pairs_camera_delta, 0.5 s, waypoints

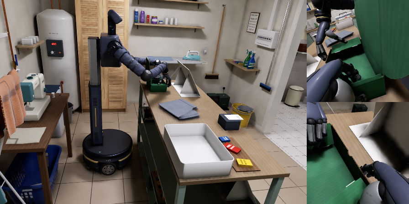R 95 -171 2191, -37 87 34, 71 3 70, 96, tips 14 -17 121, 21 106 124, 4 106 126, -12 107 122, -28 105 102. L -10 -231 2366, -37 92 13, -27 -24 93, 36, tips 14 -23 124, 20 -73 125, 4 -75 125, -13 -74 121, -28 -73 109. Base. Camera 769, 7 -92 -40

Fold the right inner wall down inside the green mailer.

R: position x=+1 y=+12 z=+5 rotation rx=+1.2 ry=+0.8 rz=-1.2 grip=-4 thumb thumb_x=-1 thumb_y=+37 thumb_z=+6 index index_x=+0 index_y=-1 index_z=+0 middle middle_x=+0 middle_y=-1 middle_z=+0 ring ring_x=+0 ring_y=-1 ring_z=+0 little little_x=+0 little_y=+0 little_z=+0 | L: position x=-2 y=+12 z=+11 rotation rx=-0.2 ry=-1.2 rz=+3.0 grip=-26 thumb thumb_x=+2 thumb_y=-15 thumb_z=-3 index index_x=+0 index_y=+6 index_z=+0 middle middle_x=+0 middle_y=+3 middle_z=+0 ring ring_x=+0 ring_y=+2 ring_z=+0 | base forward=+0 left=+0 turn_left=+0.0
